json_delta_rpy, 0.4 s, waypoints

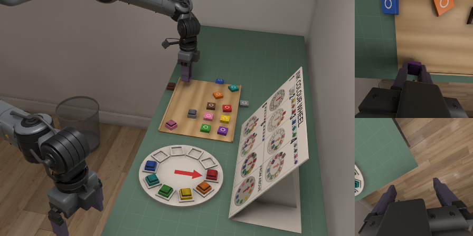R 349 -258 957, 0 0 -100, 0 -100 0, 94. L 140 545 851, 0 0 -100, 21 -98 -1, 31. Base. Camera 790 -589 1641, -41 68 -61, 85 53 2

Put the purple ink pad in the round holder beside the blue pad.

{"right": {"position": {"x": 0.2, "y": -0.5, "z": 0.2}}, "left": {"position": {"x": 28.9, "y": -78.6, "z": 25.3}, "rotation": {"roll": -0.4, "pitch": 0.1, "yaw": -5.3}, "grip": 0.21}, "base": {"forward": 0.1, "left": -0.1, "turn_left": 0.0}}
